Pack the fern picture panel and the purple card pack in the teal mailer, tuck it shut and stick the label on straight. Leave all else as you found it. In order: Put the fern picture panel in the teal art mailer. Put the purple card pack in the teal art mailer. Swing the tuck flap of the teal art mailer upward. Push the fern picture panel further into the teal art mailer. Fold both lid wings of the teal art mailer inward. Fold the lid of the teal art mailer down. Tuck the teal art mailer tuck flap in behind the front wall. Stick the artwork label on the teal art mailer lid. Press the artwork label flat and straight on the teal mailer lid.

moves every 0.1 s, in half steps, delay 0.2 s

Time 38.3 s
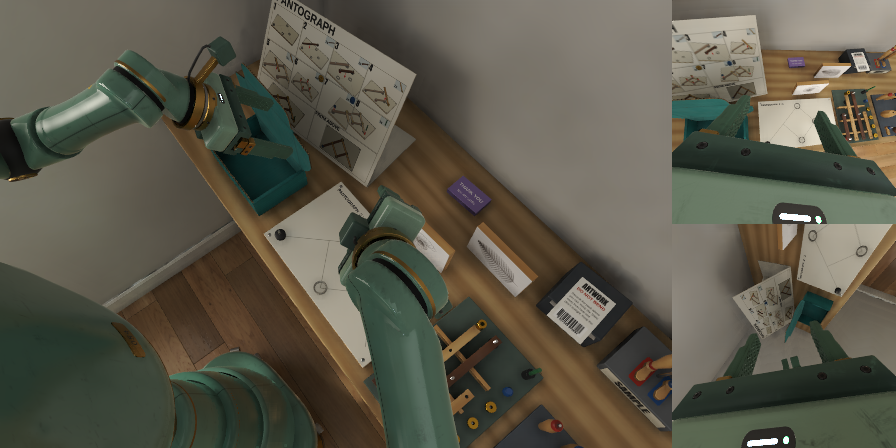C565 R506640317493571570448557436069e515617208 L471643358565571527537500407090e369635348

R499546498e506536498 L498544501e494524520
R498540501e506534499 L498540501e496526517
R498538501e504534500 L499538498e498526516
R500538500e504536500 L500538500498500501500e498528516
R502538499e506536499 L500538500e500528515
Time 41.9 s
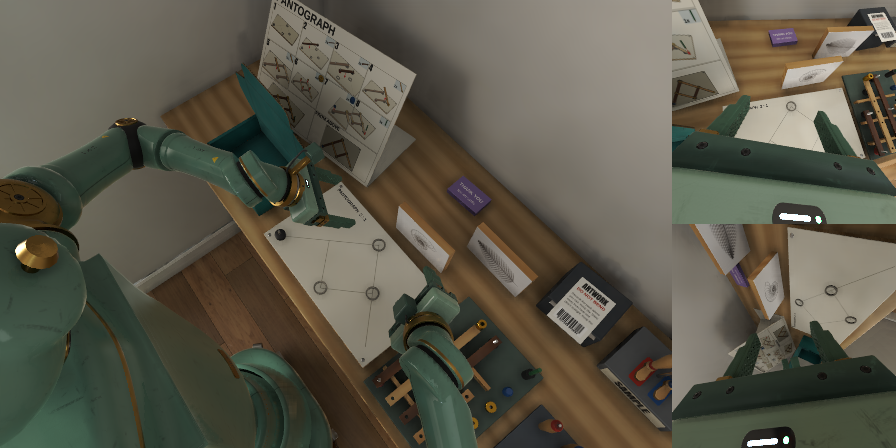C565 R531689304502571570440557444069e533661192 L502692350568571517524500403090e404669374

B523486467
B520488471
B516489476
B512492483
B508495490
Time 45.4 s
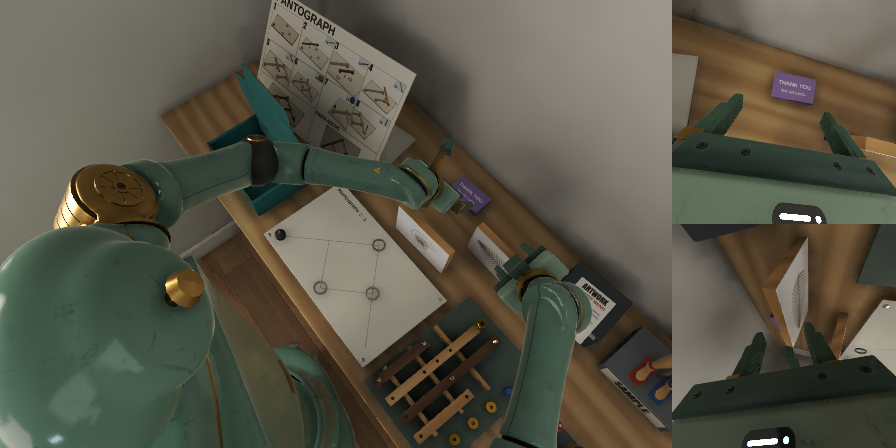C565 R576710329504576565431549447047e539665231 L552716372548578540565499424108e454673364

R499514513
R500504504
hold
hold
hold
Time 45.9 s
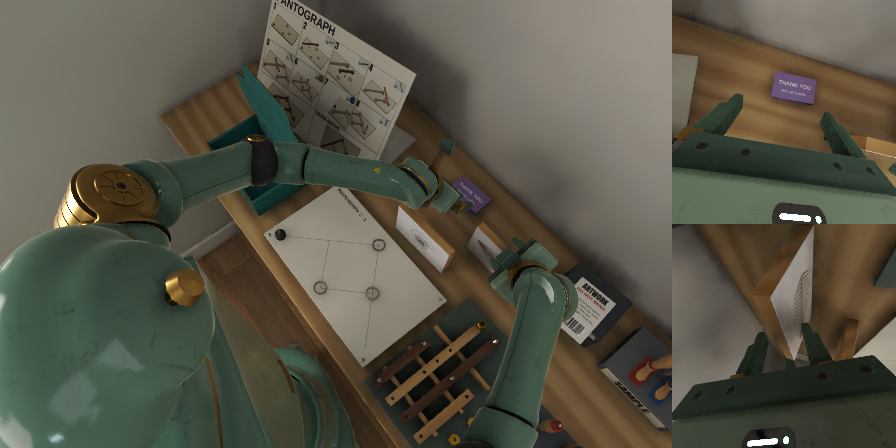C565 R576716334504576565431549447047e537665236 L552716372548578540565499424108e454673364

hold
R487504490502500499493
R476508480502500499486
R473510477
R471512478499500503493
R472510480
R472510482500500500500
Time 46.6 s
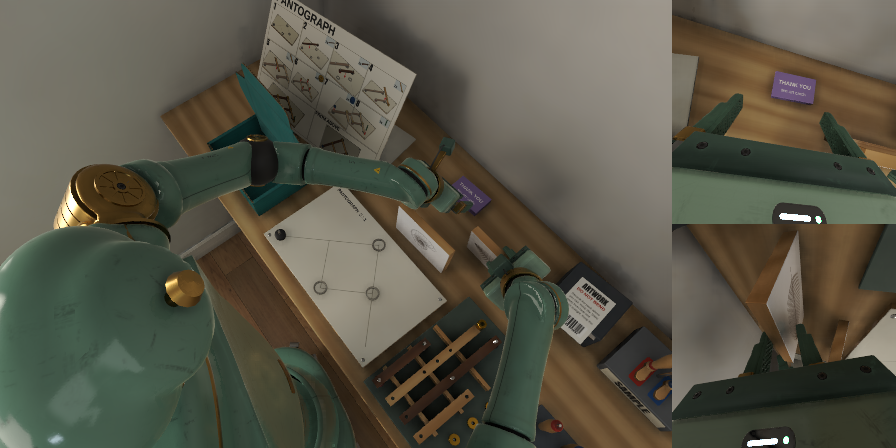C565 R571717330505575566431550448026e537669228 L552716372548578540565499424108e454673364

R484504487
hold
hold
R500500500500500500474
hold
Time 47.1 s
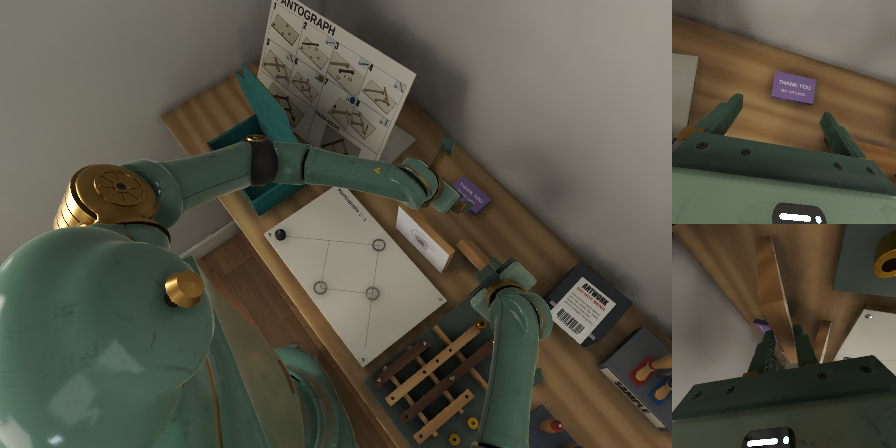C565 R567719327505575566431550448026e537672224 L552716372548578540565499424108e454673364

hold
hold
R499494498
R498476494
R496452486
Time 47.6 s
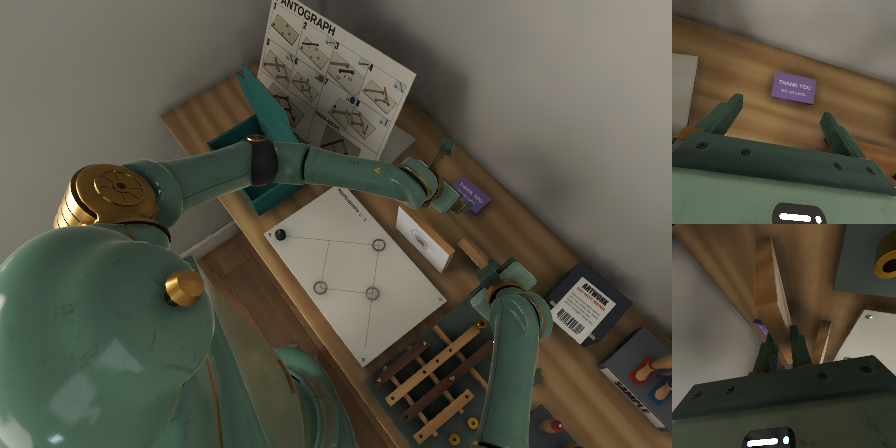C565 R567719326505575566430550448017e537672223 L552716372548578540565499424108e454673364

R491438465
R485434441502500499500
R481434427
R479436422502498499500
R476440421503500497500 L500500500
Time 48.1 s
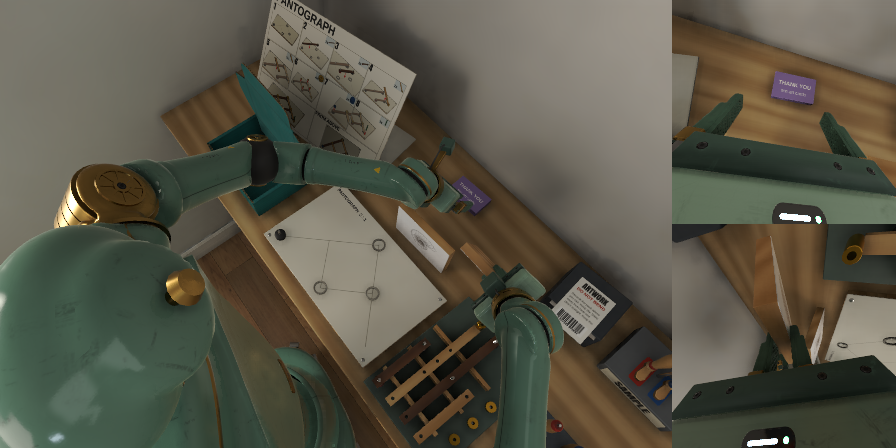C565 R564703315506575566431551449017e542668209 L552716372548578540565499424108e454673364

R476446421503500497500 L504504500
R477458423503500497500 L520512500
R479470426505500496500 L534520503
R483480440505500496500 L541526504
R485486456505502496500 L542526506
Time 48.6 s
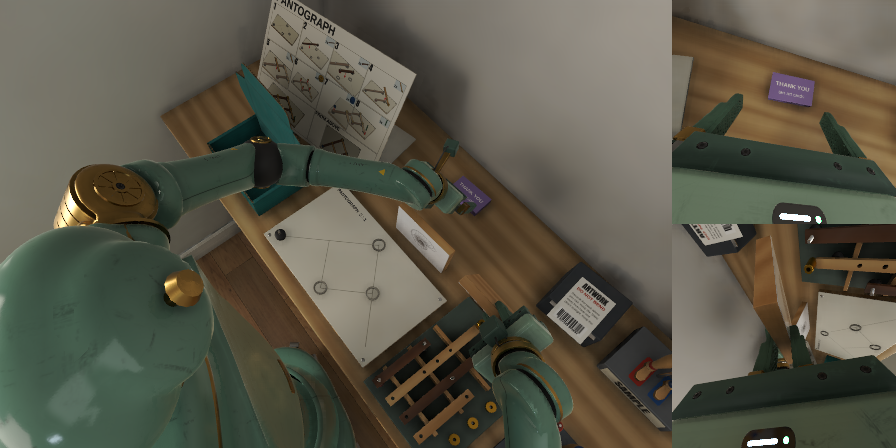C565 R558691293510572568433555451017e542663185 L556719372548578540565499424108e458673362

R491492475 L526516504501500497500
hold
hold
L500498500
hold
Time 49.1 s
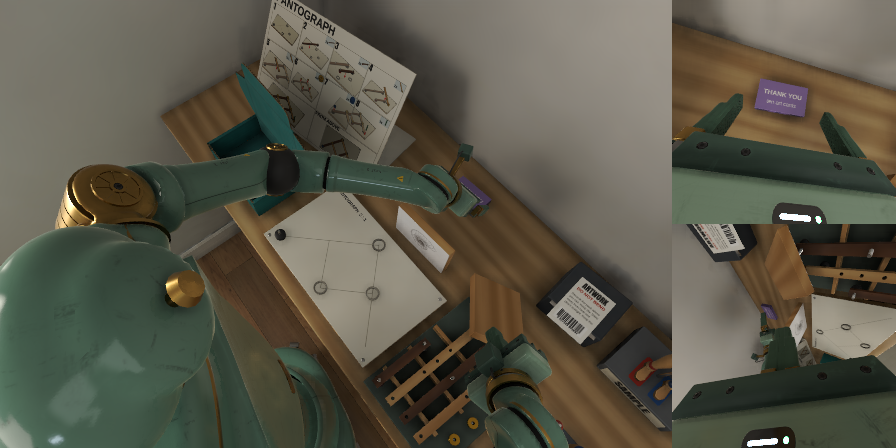C565 R556689287512571570433558453000e540661178 L562723373549577541565499424108e463672358

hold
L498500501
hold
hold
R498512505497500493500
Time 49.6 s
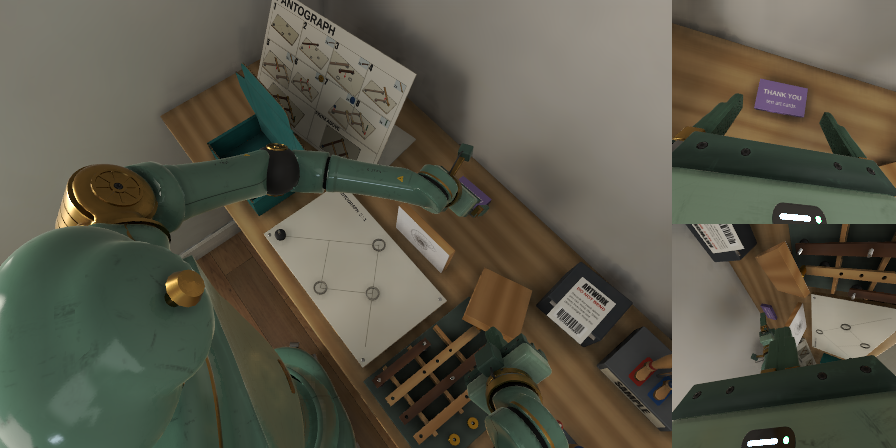C565 R556689287512571570433558453000e540661178 L562723373549577541565499424108e463672358

R494530511493502483520
R490542517487504475500
R488550523485504470523
R488552523486504469500
R488554523486504467512
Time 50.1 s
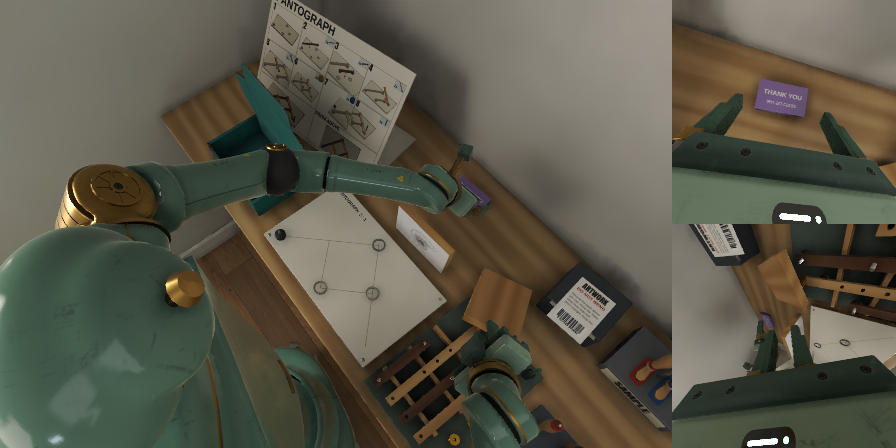C565 R555698291525573563443564448032e539667185 L562723373549577541565499424108e463672358

R490552522484504468500
R488552523485504470508
R489544520485504471500
R489534516490504476500
R492522508494502485500
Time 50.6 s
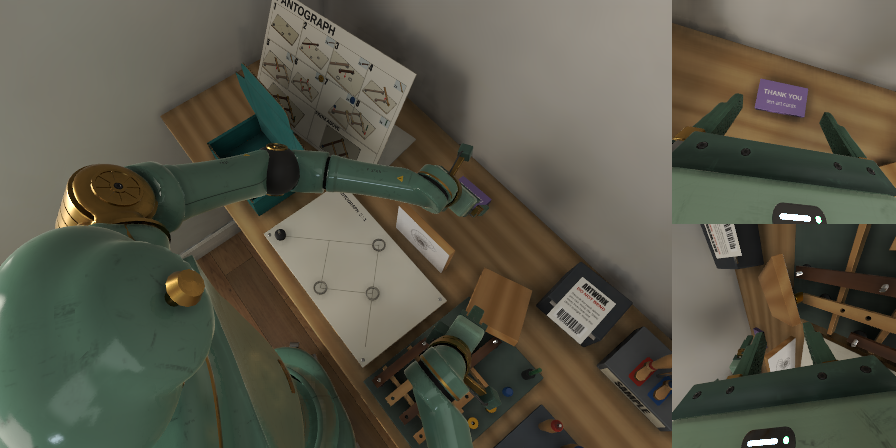C565 R552712297548571552461570440052e533679197 L562723373549577541565499424108e463672358

hold
hold
hold
R511516510500500500494
R523532523500500500491
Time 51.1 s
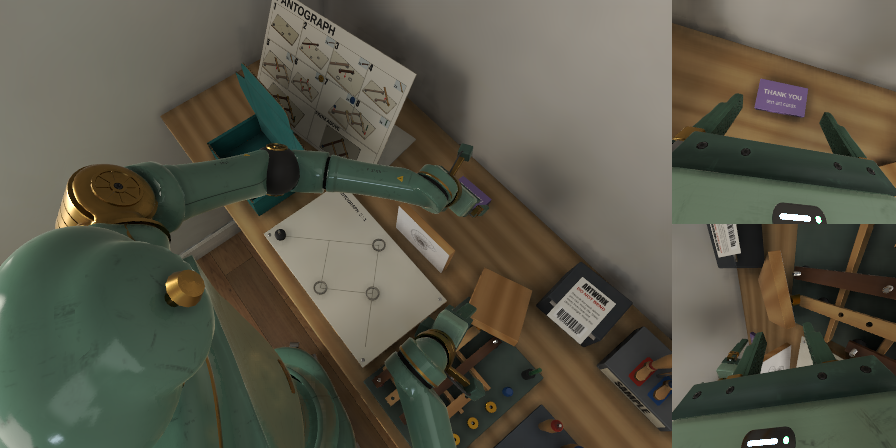C565 R551715298553569549465571439052e531681200 L562723373549577541565499424108e463672358

R526532524
R522528521
R518524516
R513520514
R508510508
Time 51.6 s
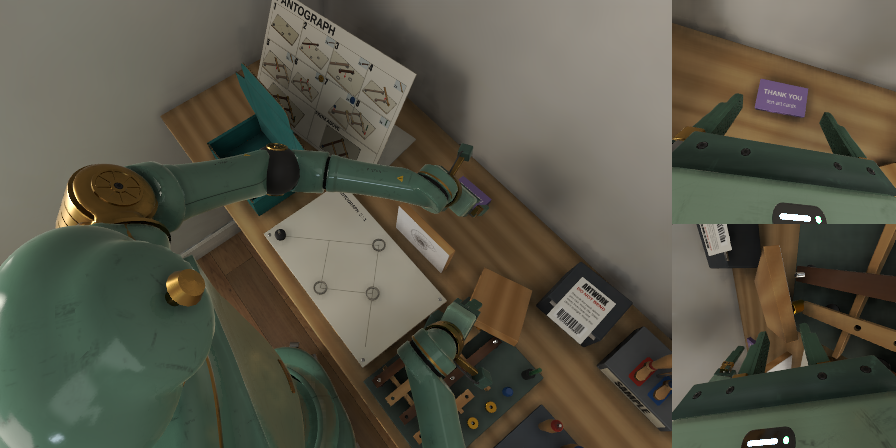C565 R557723304553569549465571439043e531681205 L562723373549577541565499424108e463672358

hold
hold
hold
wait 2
R503488507500500500494
R506478515500500500489
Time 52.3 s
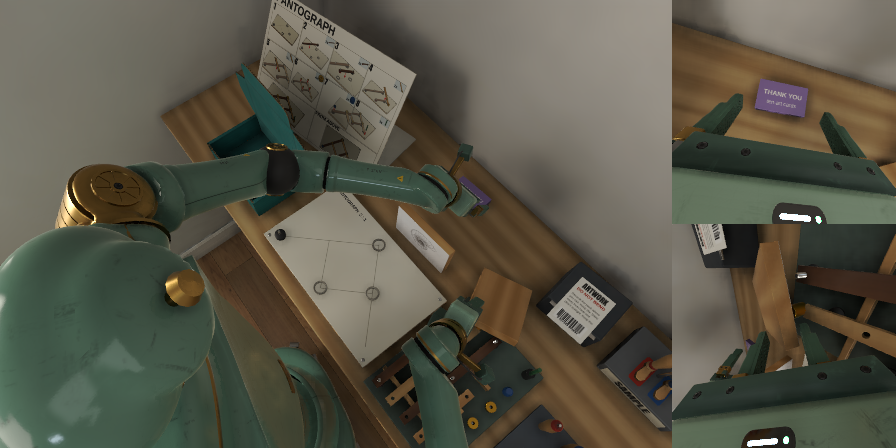C565 R559724305553569549465571439043e531681206 L562723373549577541565499424108e463672358

R510472518
R511470519500500500494
R511470519
R511472519
R506484513
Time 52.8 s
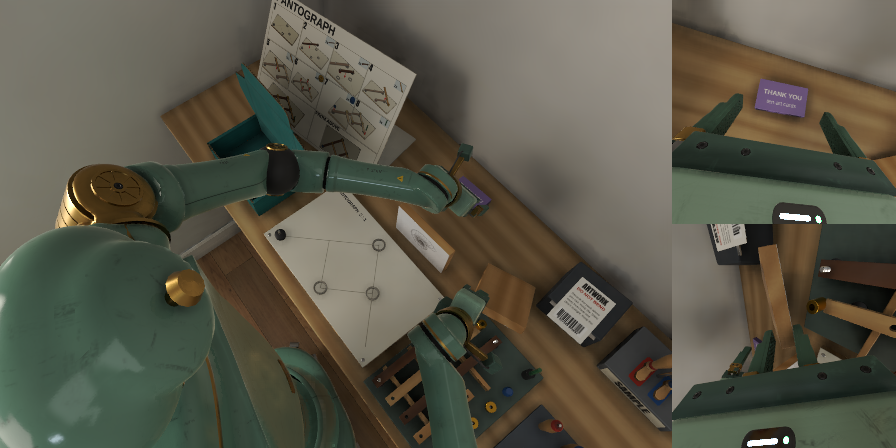C565 R561717310553569549465571439026e533679211 L562723373549577541565499424108e463672358

R502494504
hold
R499498498500500500474
hold
hold
hold
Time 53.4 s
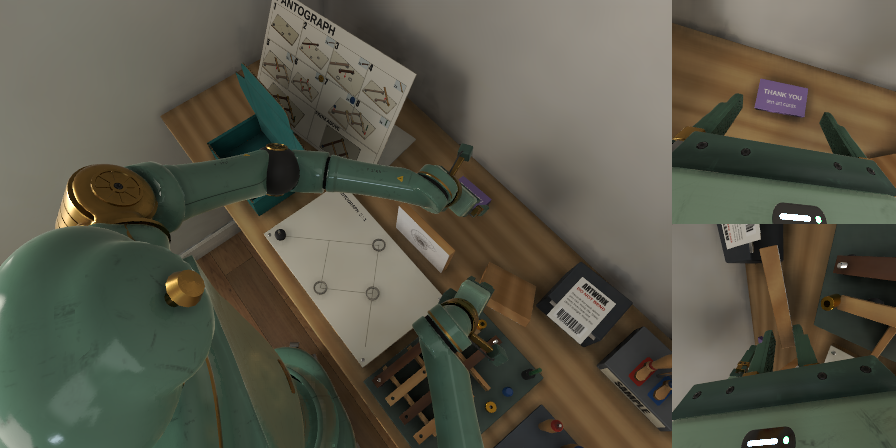C565 R562715312553569549465571439018e534678212 L562723373549577541565499424108e463672358

R499498498
R499482498
R497462499
R497444499
R494438496
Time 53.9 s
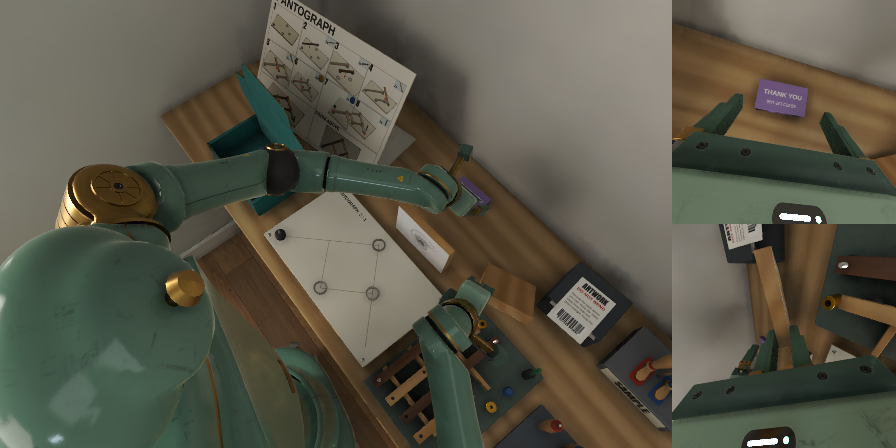C565 R562713311553569549464570439017e535677212 L562723373549577541565499424108e463672358

R491440495
R491448495
R495470498
R498488501
hold
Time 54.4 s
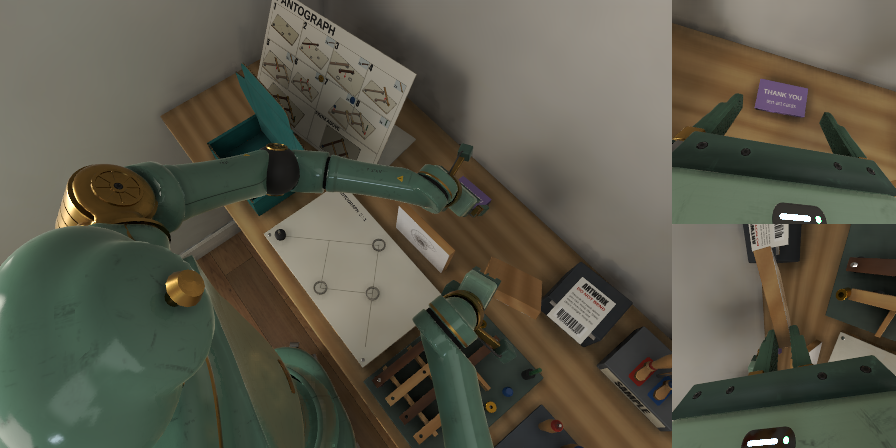C565 R560698310553570549464570439017e537674213 L562723373549577541565499424108e463672358

hold
R499476494 L501504502
R501456482502498499500e518480486 L505512507
R506454454500494500500e522474456 L510518509500498500500
R511464425498492501500 L512522508
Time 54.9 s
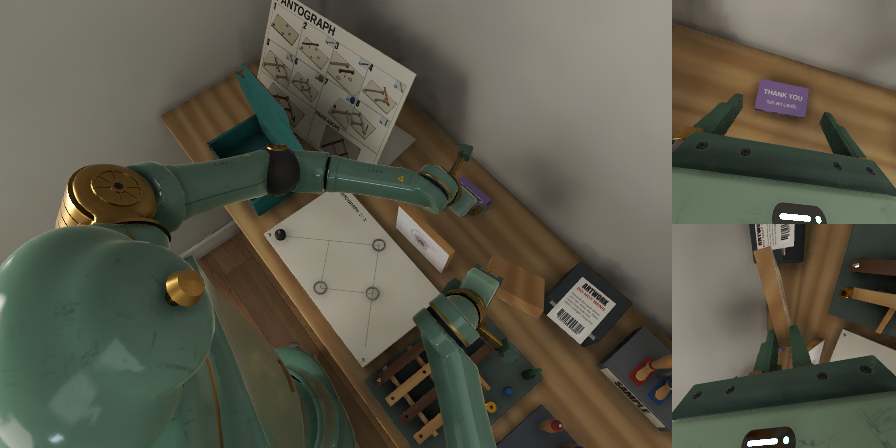C565 R560693309552569550465571439017e539672211 L563724374549577541565499424108e464672358

R514468411500492500500 L512524508500498500500
R512472407499492498500 L512526512
R510474408497492499500 L514524511
R510474408498490501500 L511522510
R512474407498490501500 L508518509500498500500
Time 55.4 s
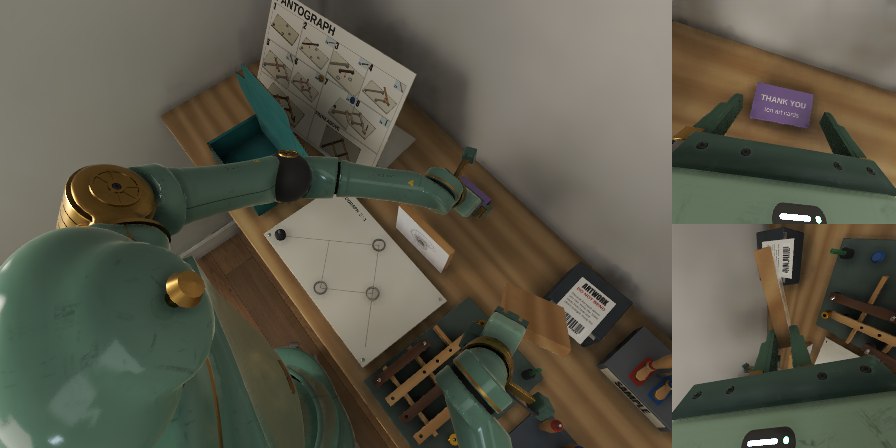C565 R563684286548570553469570435017e541664187 L567731377548578541566499425108e470670352

R512476412498492501500 L509512505
R509480426500494500500 L507510506
R506484447499496498500 L505510507
R503490472
R500496491500498500500
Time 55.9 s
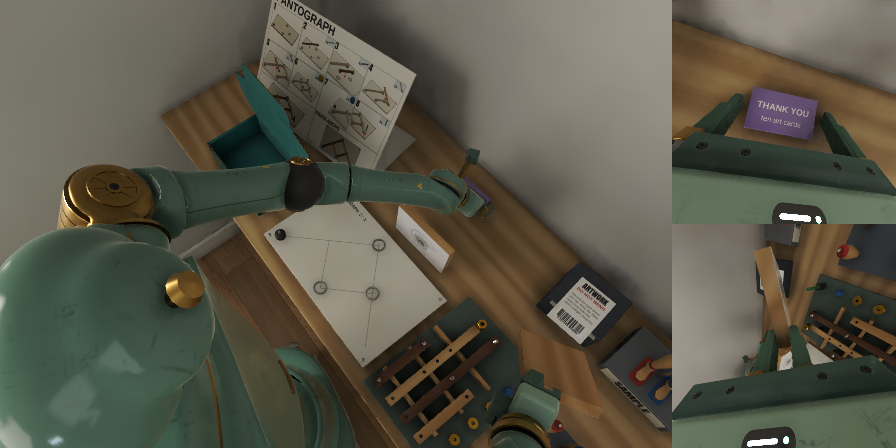C565 R566679265544570556474569433017e536652163 L569736379547578541567499425108e475668347

hold
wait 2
L498500501
L498500501500500500460
L498498501500500500460
L500498500502500499460
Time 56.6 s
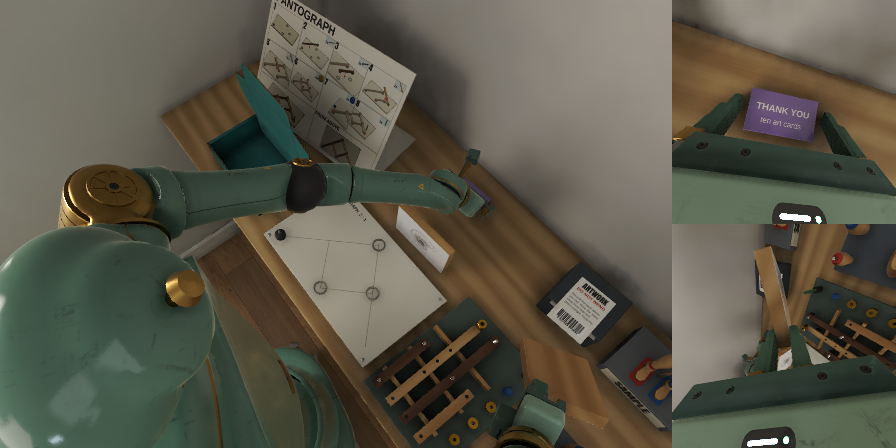C565 R566678264543571556474569432017e536650162 L569736379547578541567499425107e476668347

L500498500502500499490
L499486498500500500490
L497466499498500501490
L489444494499504498500
L468430488501512497500
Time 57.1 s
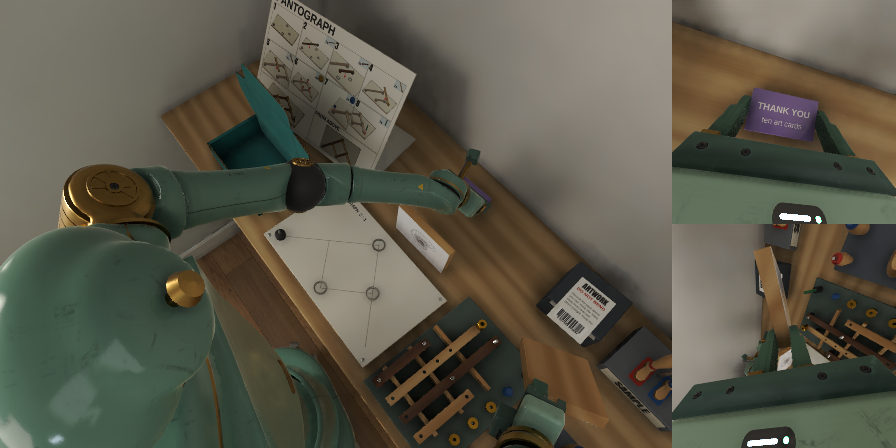C565 R566678264543571556474569433017e536650162 L569734379547577542567499425087e474668350

L451424482501516497500
L444422476499520498500
R499498498 L443426468499522498500
L440432458501526497500
L441440445501528497500
